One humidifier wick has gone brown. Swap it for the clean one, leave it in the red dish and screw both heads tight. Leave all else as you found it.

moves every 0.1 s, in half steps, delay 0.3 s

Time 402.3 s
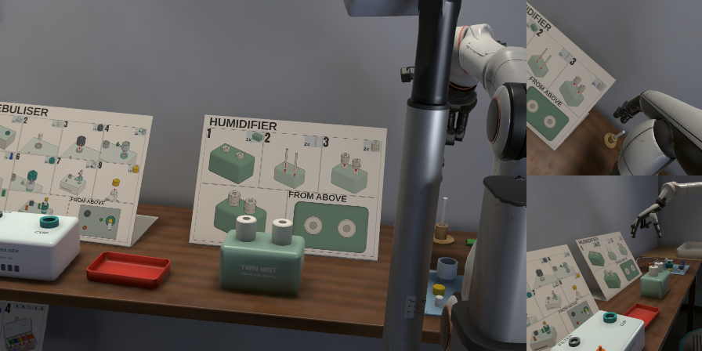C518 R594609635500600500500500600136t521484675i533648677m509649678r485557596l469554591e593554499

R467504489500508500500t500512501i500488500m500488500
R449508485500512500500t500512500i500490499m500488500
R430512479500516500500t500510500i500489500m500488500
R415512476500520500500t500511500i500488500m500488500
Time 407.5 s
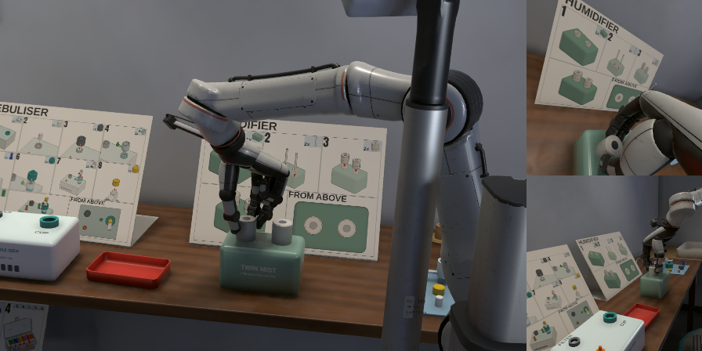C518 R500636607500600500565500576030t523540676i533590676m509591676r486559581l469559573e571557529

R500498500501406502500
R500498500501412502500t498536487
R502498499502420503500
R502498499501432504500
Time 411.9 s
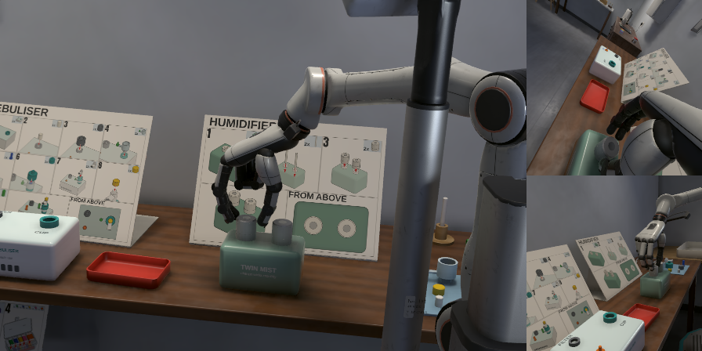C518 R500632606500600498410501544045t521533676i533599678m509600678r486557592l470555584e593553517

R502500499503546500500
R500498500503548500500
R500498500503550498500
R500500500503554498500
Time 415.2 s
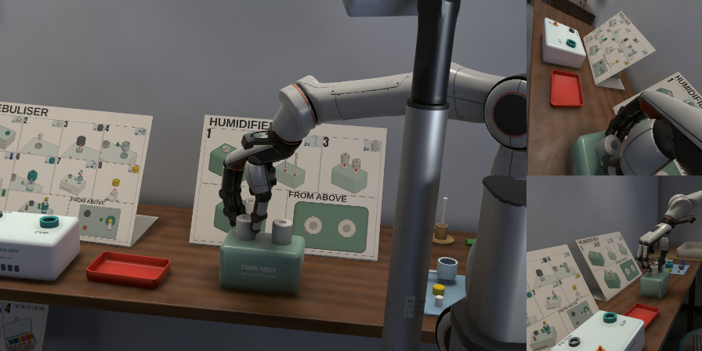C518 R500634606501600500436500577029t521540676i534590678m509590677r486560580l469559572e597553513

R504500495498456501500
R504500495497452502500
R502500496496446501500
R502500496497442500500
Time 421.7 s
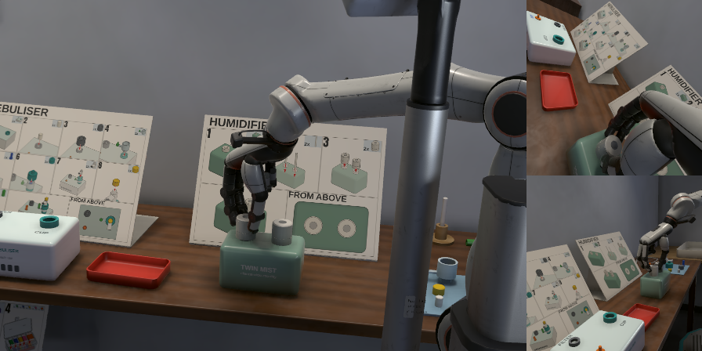C518 R500634606501600500445501584029t521539676i535589678m509590677r486558581l469559573e597553513

R505500496498456501500
R505500496497454502500
R505500496496450501500
R504500495497446500500
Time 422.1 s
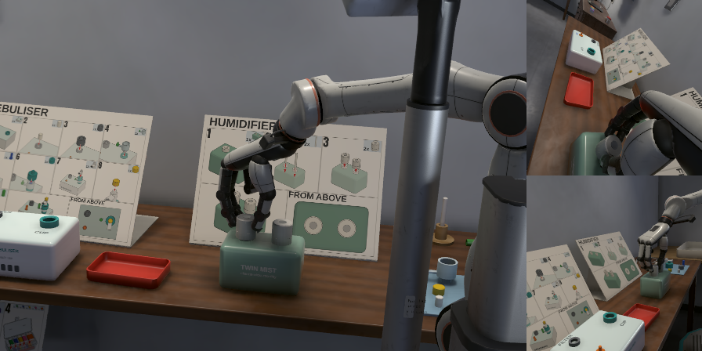C518 R500634606501600501421500561029t521539676i535589678m509590677r486560580l469559572e597553513

R504500495497442500500
R505500496497436500500
R505500496496430501500
R505500496494426499500
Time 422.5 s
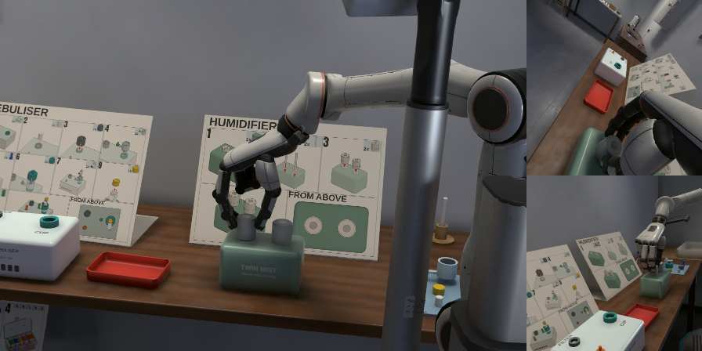C518 R500634606500600501404500527029t521539676i535589678m509590677r485561580l469559572e592553518

R505500496496422498500
R505500496496416498500
R505500496496420498500
R503500498496432495500
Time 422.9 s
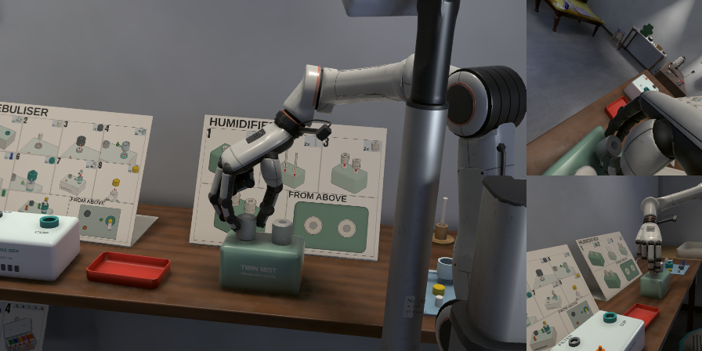C518 R500634606499600501403500475029t521539676i535589678m509590677r485561580l469559572e585555531

R503500498496450495500t503522494i497488496m500489496
R503500498498472497500t500504499i500498499m500498499
R505500496498488497500t500499500i500501500m500501500
R505500496498494497500t500499500i500501500m500502500
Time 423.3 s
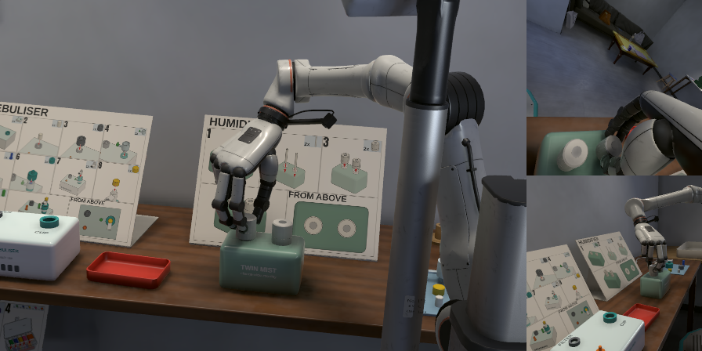C518 R500634606499600501434500425029t520539676i535589678m509590677r485561580l469559572e575561547

Rt501499500i500502500m500502500
Rt501499500i500503500m500502500
R502496499500506500500t501495500i500509500m500507500r500498503l501498503
R502486499500514500500t501495500m500507500r501496505l500498505
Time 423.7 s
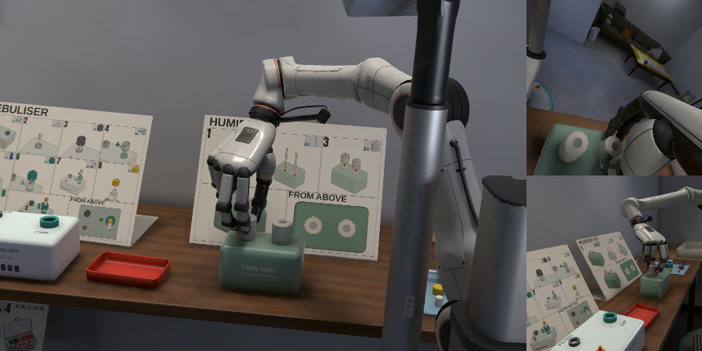C518 R500634606499600500446500416034t519536676i535590678m509592678r485561580l469559572e571563550

R502480499500524500500t501497500i499506500m500504500r501497509l501496505
R502486499501542502500t501501500l500498507
R502494499501560502500l501500505
R502494499501576502500r500500503l501500505
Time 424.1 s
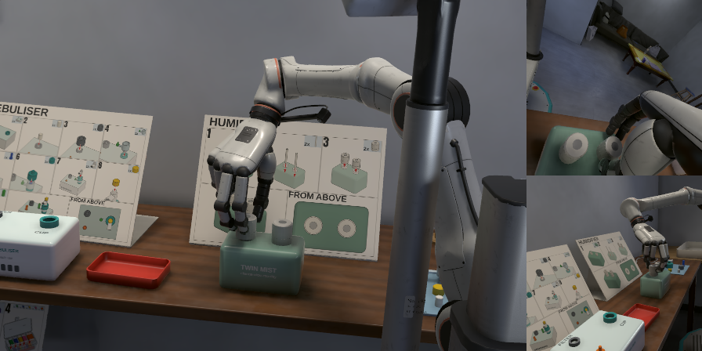C518 R500633606500600499442500419045t521532676i535598678m509599678r486559583l469557575e572562550

R502494499504584502500r500500503
R502494499504584502500r500500503l500500502
R500494497504580502500r499500502l500500501
R502494499505576504500
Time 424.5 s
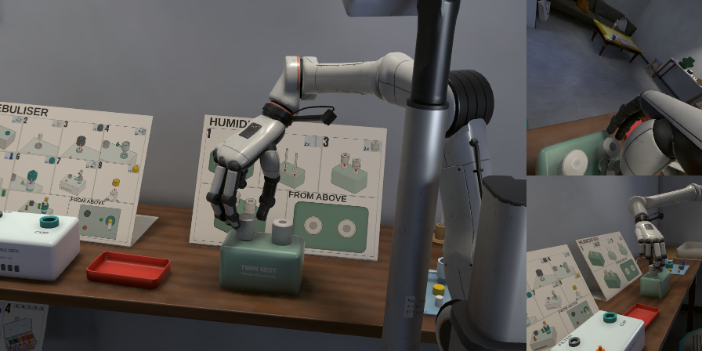C518 R500631606501600499413500450046t521533676i534600678m509600678r486557590l470556582e579557540

R503494498505568504500r500500501
R502496499504564502500
R502498499504558502500
R502498499506552501500
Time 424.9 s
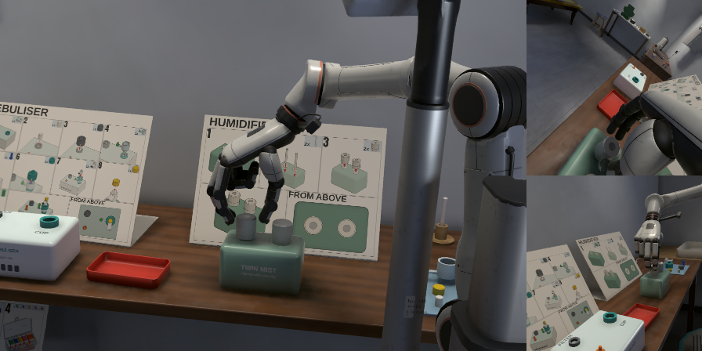C518 R500631606501600498400501510046t521533676i534600678m509599678r486557593l470555584e589553523

R502498499504548499500
R499498498503546500500
R500498500503548500500
R502496499503546500500
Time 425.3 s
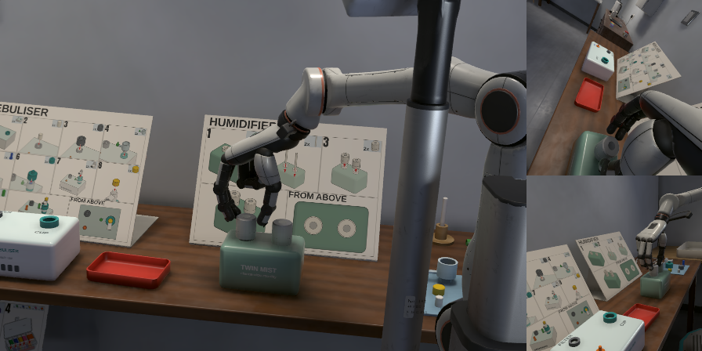C518 R500631606500600499415501553046t521533676i534600678m509599678r486557594l470555584e595553514

R500496500502548499500
R500500500502552499500
R500502500502558499500
R500500500503570498500
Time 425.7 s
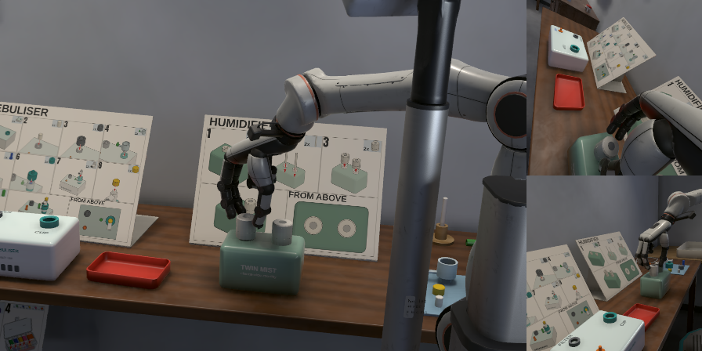C518 R500631606499600499439500579046t521533676i534600678m509599678r486557594l470555584e598553512

R501500502503578498500
R501502502500586497500
R500504500499592498500i500499500m500499500
R500504500500588497500t500504500i500496500m500496500
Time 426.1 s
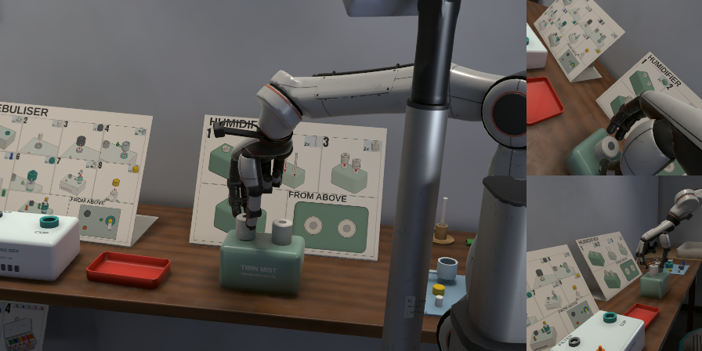C518 R500631606499600499481501598046t521533676i534600678m509599678r486557594l470555584e595553515

R502504499499578496500m500496500
R502508499498554497500i500496500m500496500
R500512500498528497500t500498500i500496500m500496500
R503510500i500496500m500496500
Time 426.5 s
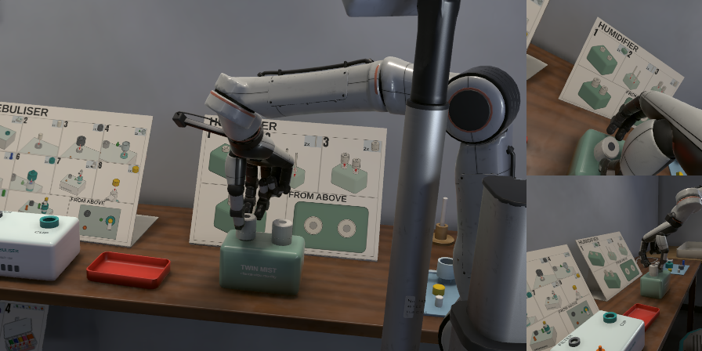C518 R500632606498600501547500588043t522534676i534599678m509598678r486557594l470555584e580554524

R502504499499502498500i500496500m500496500
Ri500496500m500495500
Ri500495500m501500500
Rt501507499i499497499m500497498
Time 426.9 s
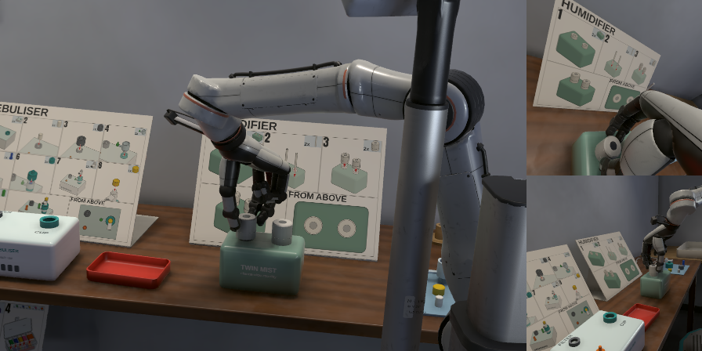C518 R501634606500600500569500573037t521534676i534593678m509593678r486557594l470555584e571557528

Rt502520496i498492497m500491496r500501496l501501497
R500498497500492500500t503532491i498485495m499485494r500500496l501501496
R502498499500466500500t503536488i498482494m499482493r500500496
R502498499500440500500t503536488i497480494m499481493r500500496l501501496
R502498499500420500500m499481492r500500496
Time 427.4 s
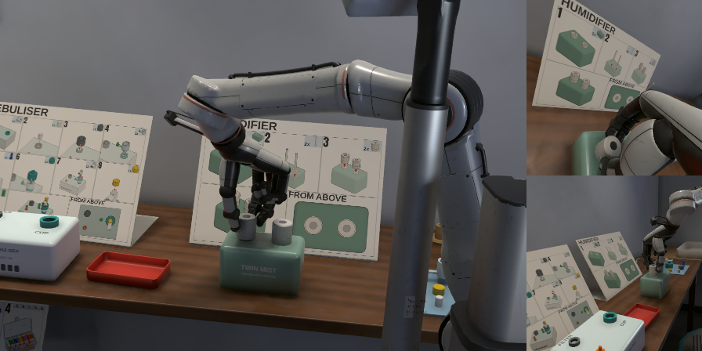C518 R501634606500600500569500573033t522537676i533590678m509591677r486557593l470556584e571557529

R502498499498408501500t504536488r500501496l500501497
R502498496500408503500i497481493r499501496l500501497
R502498496500412503500
R502500496500422503500r499501496l500501497
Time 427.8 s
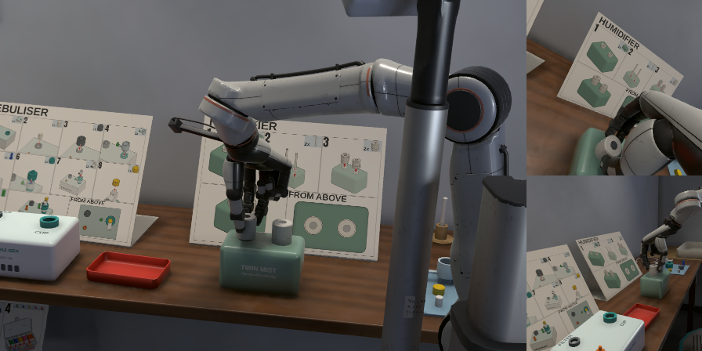C518 R500634606501600500533500594030t521538676i533589678m508590677r486557587l470557578e582554523

R504500495501434504500
R504500495501444504500r500501497l500501497
R504500495500452503500r500502498
R505500496498454501500
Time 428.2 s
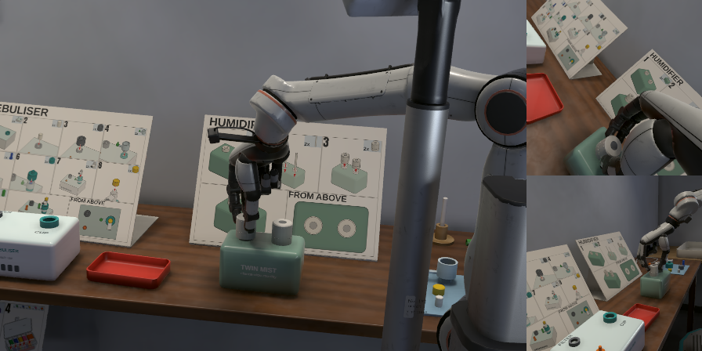C518 R500634606502600499469501595030t521539676i533589678m508590677r486558583l469558575e595553515

R505500496498456501500
R505500496498458501500
R505500496498456501500
R505502496498454501500
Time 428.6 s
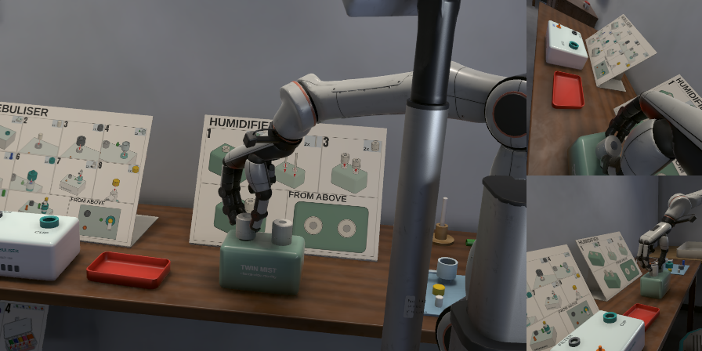C518 R500634606501600500434500575030t521539676i533589678m508590677r486560580l469559572e597553513

R505502496498452501500
R505500496497448500500
R505502496497442500500
R505502496496436501500
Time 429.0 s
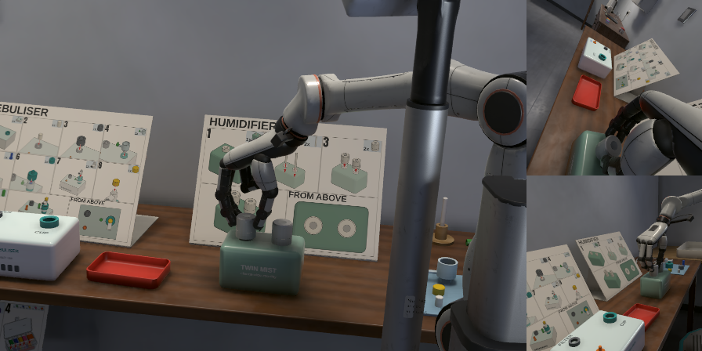C518 R500633606500600501413500549030t521539676i533589678m508590677r486560579l469559572e595553515

R505502496496430501500
R505502496496424498500
R505502496496422498500
R505502496496418498500
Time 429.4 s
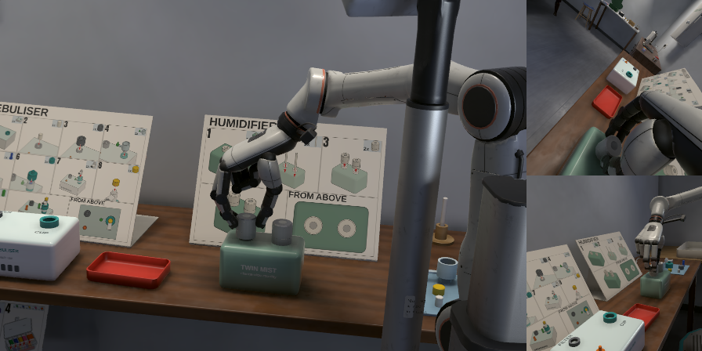C518 R500633606500600501400500507030t520539676i533589678m508590677r486560579l469559572e590553523

R504502499496418498500
R504502499495426496500
R504502499495440496500
R502500499498466497500
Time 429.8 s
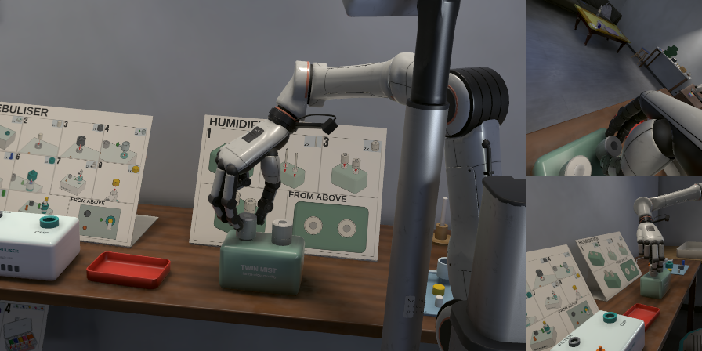C518 R500633606499600502414500450030t520539676i533589678m508590677r486560579l469559572e580557538

R502498499498488497500
R503494498
R503494498
R503494498
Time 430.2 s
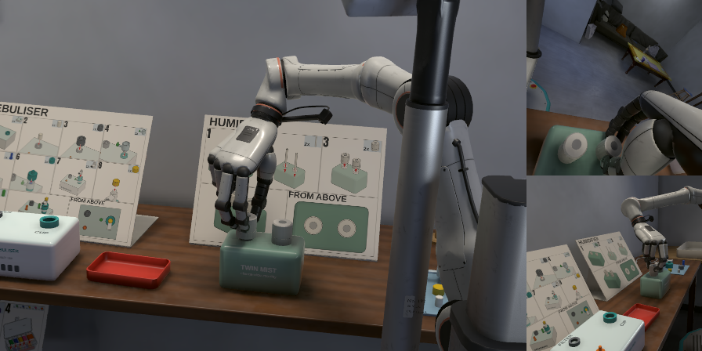C518 R500633606499600501444500417030t520539676i533589678m508590677r486560580l469559572e572562549

hold
hold
hold
R503490498
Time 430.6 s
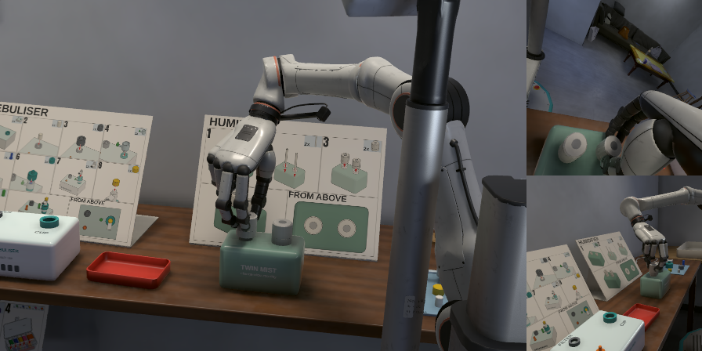C518 R500632606500600500444500417030t520539676i533589678m508590677r486560580l469559572e572563550

R503482498
R503470498
R502460499
R502456499
R502460499
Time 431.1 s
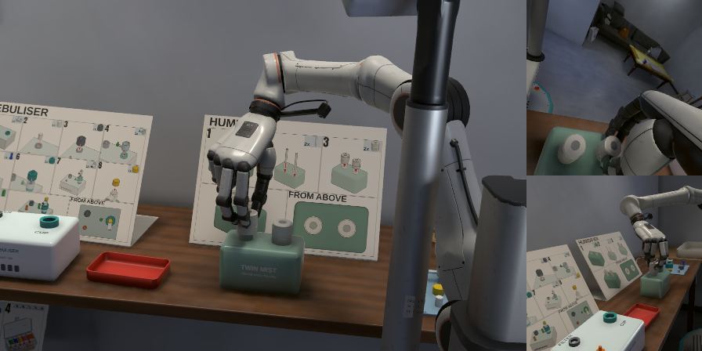C518 R500630606500600500444500417030t520539676i533589678m508590677r486560580l469559572e572563550

R502470499
R502480499
R502488499
hold
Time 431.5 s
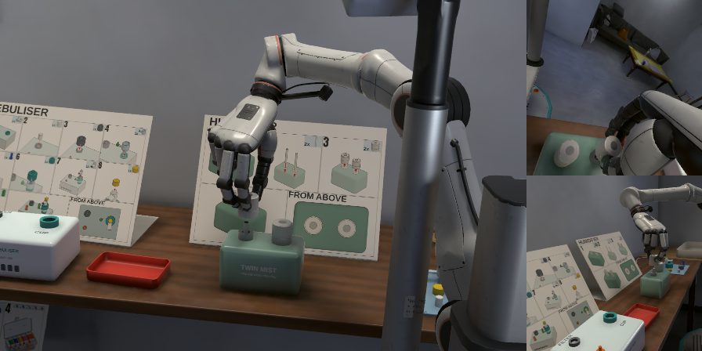C518 R500621606499600500444500417030t520539676i533589678m508590677r486560579l469559572e572563550

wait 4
R503496498
hold
hold
hold
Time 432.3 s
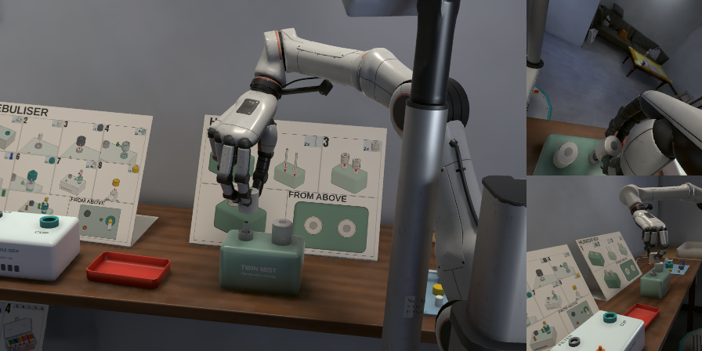C518 R500620606500600500444500417030t520539676i533589678m508590677r486560580l469559572e571563550

R500504497
R500512497
R499522498
R499528498
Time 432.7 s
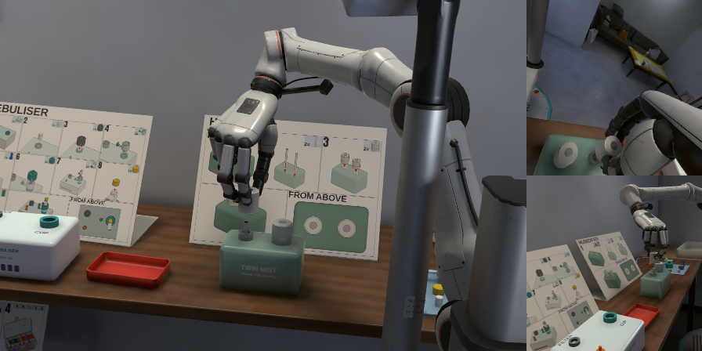C518 R501619606500600500444500417030t520539676i533589678m508590677r486560579l469559572e572563550

R499534498500498500500
R499536498
R499532498
R502524499t505537487i497481494r500501500
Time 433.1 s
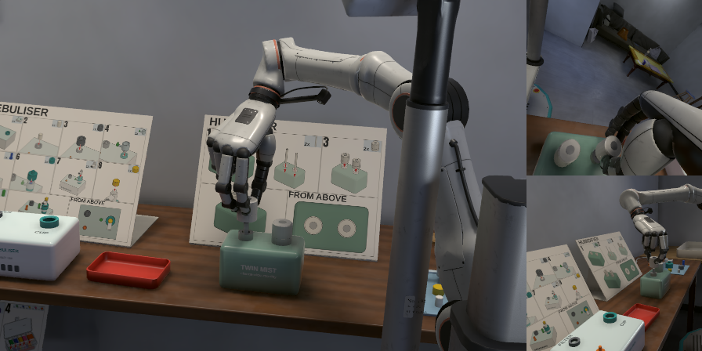C518 R500625605500600500445500417030t520539676i533589678m508590677r486560579l469559572e571563550

R503516498
R503512498
R500508497
R500504497
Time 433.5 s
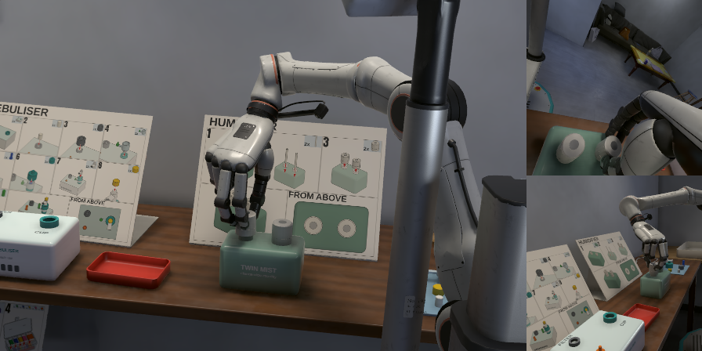C518 R500632606500600500445500416030t520539676i533589678m508590677r486561580l469559572e571563551

hold
hold
R500504497500524500500
R500504497500550500500
R500504497501568502500
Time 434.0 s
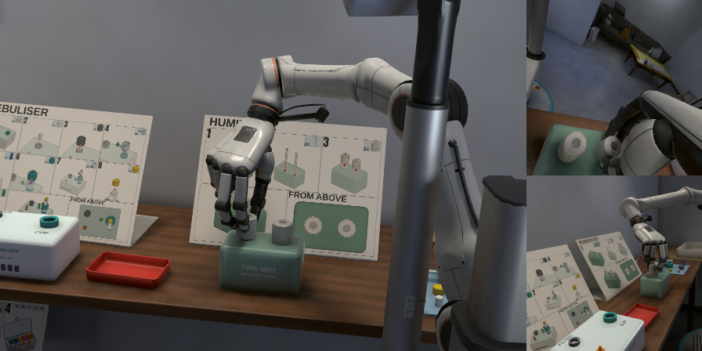C518 R500633606500600500445500417030t520538676i533589678m508589677r486561580l469559572e571563551

R499504498501580502500
R499504498502582503500
R499502498504582502500m500483494
R499502498504578502500
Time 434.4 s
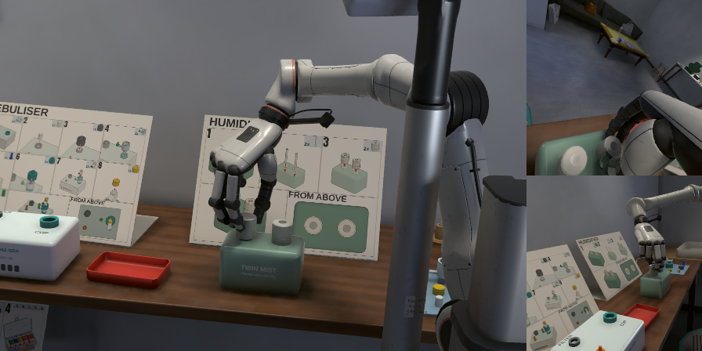C518 R500633606501600499417500444029t520538676i533588678m508589677r486561580l469559572e577559544

R500502500504574502500
R500502500504564502500t506539486i497483494
R500502500504560502500
R500502500504554502500
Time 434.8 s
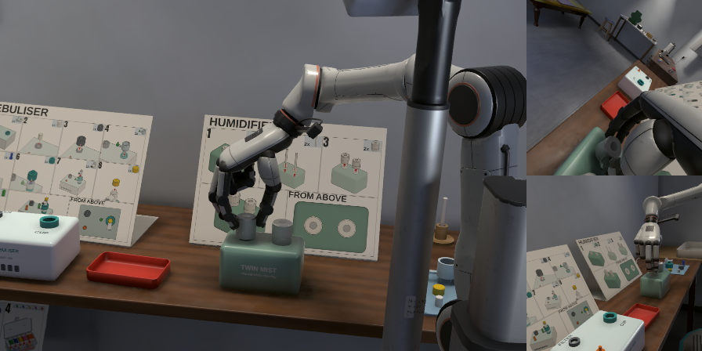C518 R499633606501600499400501502030t520537676i533588678m508589677r486561580l469559572e587554528

R500502500503552500500
R500502500503548500500
R497500500503544500500
R498500501503542500500
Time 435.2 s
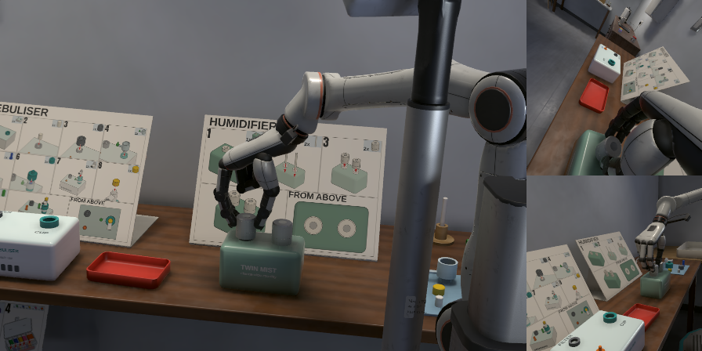C518 R499633606500600499411500545030t520538676i533588678m508589678r486561580l469559572e593553517

R498500501502542499500
R498500501502546499500
R498500501502548499500
R498500501502552499500
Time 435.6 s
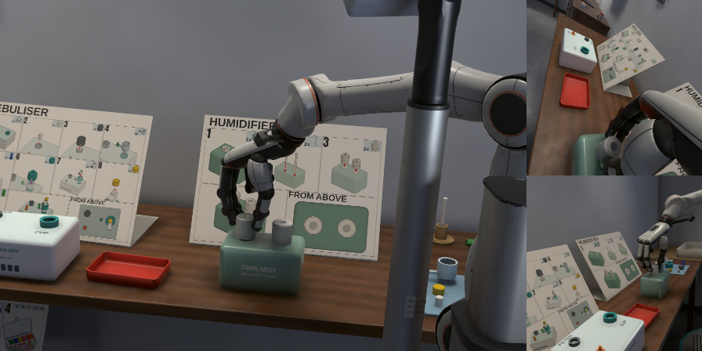C518 R500634606500600499431500573030t520538676i533588678m508589678r486561580l469559572e597553513

R498500501502558499500
R500498503502570499500
R500498503502582499500
R500498503502590499500
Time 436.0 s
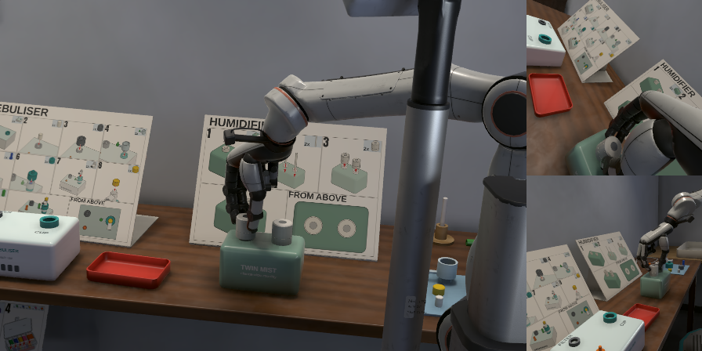C518 R500634607500600499464501593030t519538676i533588678m508589678r486561580l469559572e597553514

R500498503500592500500
R500498503499586498500t508539486m500482492
R501498502500576497500t507533489i498485495m500485493
R500496503500548497500t503514497i499494498m500493498
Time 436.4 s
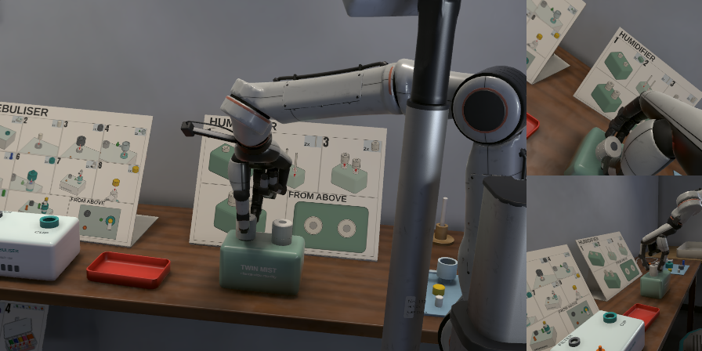C518 R500634607499600500526500597030t519538676i533588678m508589678r486561580l469559572e587553520

R500496503499522498500t499500500i499500500m499500500
R500498503499510498500t500499500i500501500m500501500
R501498502500506500500t501499500i500502500m500501500
Rt501499500i500502500m500502500
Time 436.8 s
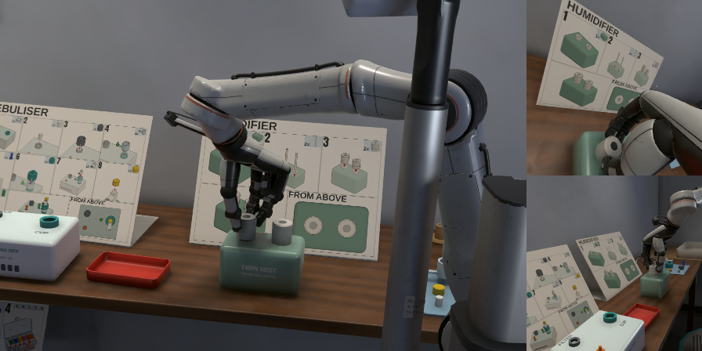C518 R500634607500600500567500574031t519537676i533589678m509590678r486561580l469559572e572556528

R501496502500496500500t501496500i500505500m500504500r500500501l500500501
R500490500500490500500t502494500i500508500m500509499r500500504l500499502
R499482496500484500500t502496500i500507500r500499506l501497507
R501484494500462500500t502501500m501504500r500497510l501498505
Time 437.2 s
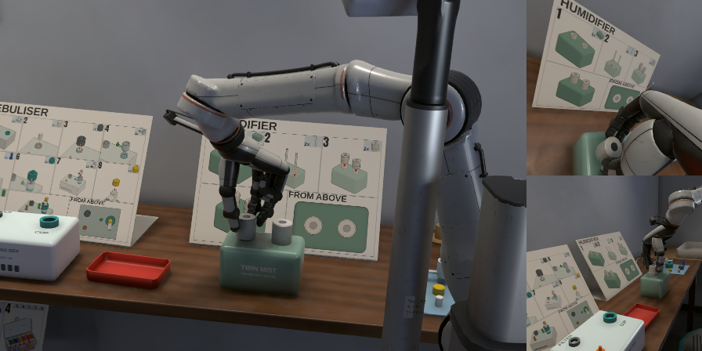C518 R500634607500600500569500572036t518534676i533591678m508592678r486561580l469559572e571557529

R500492497500440500500i500502500l501498507
R502494499498422501500t501503500r500500503l501499506
R502496499498410501500r500500503l501499505
R503496498501410502500
